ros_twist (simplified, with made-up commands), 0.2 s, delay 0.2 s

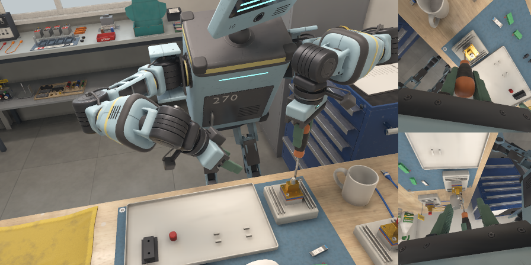R 516 -147 226, -16 64 -75, -97 -23 0, 50. L 499 44 240, 0 0 -100, 58 -82 0, 29. Base. Camera 1041 -293 740, -78 11 -61, 20 98 -7

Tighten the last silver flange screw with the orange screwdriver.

right_twist: {linear: {x: 0.000, y: 0.000, z: 0.000}, angular: {x: 0.00, y: 0.00, z: 0.00}}
right_gripper: {position: 0.050}
left_twist: {linear: {x: 0.005, y: -0.001, z: -0.003}, angular: {x: 0.01, y: 0.01, z: 2.20}}
left_gripper: {position: 0.001}
cmd_vel: {linear: {x: 0.000, y: 0.000}, angular: {z: 0.00}}
